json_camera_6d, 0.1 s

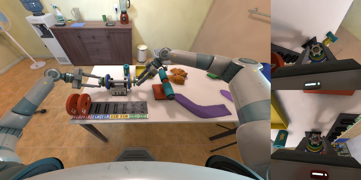R 22 -64 681, -64 59 49, 2 65 -76, 57. L -272 -60 682, 78 10 62, -1 -99 17, 57. Base. Camera 577, 0 -64 -77
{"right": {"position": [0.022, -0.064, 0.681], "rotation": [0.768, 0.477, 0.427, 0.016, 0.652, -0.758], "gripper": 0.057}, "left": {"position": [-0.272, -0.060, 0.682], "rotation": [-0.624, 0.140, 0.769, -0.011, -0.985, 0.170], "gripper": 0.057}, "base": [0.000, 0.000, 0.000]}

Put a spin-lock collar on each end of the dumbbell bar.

{"right": {"position": [0.025, -0.064, 0.680], "rotation": [0.768, 0.481, 0.423, 0.012, 0.650, -0.760], "gripper": 0.047}, "left": {"position": [-0.275, -0.061, 0.681], "rotation": [-0.622, 0.137, 0.771, -0.013, -0.986, 0.165], "gripper": 0.047}, "base": [0.000, 0.000, 0.000]}
